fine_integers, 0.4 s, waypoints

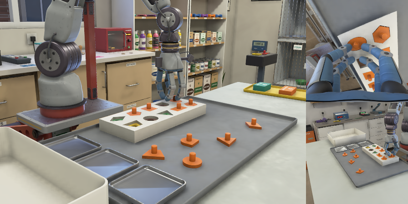R 649 200 60, 1 2 -100, 94 -33 0, 21, tips 18 -19 146, 18 18 146, -18 13 145, -18 -13 145. Base. Camera 1270 -583 318, -64 72 -27, 74 67 1
64870,20031,6023,-25512,-18147,-325,2099,1847,-1888,14611,1842,1812,14619,-1842,1314,14466,-1842,-1300,14460,0,0,0

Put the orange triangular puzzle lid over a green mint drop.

69367,17898,8264,-25513,-18149,-332,2366,1848,-1964,14597,1842,1950,14617,-1842,1950,14661,-1842,-1941,14656,4,12,0
